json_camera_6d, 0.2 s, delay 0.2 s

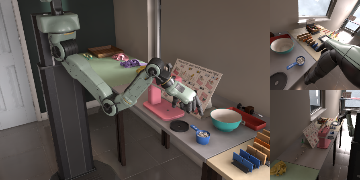R 246 89 1146, 21 74 63, 81 22 -53, 82, tips 19 -13 147, 20 125 148, 8 52 90, -14 49 79. Base. Camera 1549, -3 -92 -39
{"arm": {"position": [0.246, 0.089, 1.146], "rotation": [0.540, -0.629, 0.559, 0.815, 0.224, -0.535], "gripper": 0.082, "thumb": [0.019, -0.013, 0.147], "index": [0.020, 0.125, 0.148], "middle": [0.008, 0.052, 0.090], "ring": [-0.014, 0.049, 0.079]}, "base": [0.000, 0.000, 0.000]}

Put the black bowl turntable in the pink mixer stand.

{"arm": {"position": [0.247, 0.102, 1.191], "rotation": [0.456, -0.702, 0.547, 0.865, 0.205, -0.457], "gripper": 0.082, "thumb": [0.020, -0.013, 0.147], "index": [0.020, 0.125, 0.148], "middle": [0.008, 0.053, 0.090], "ring": [-0.014, 0.049, 0.080]}, "base": [0.000, 0.000, 0.000]}
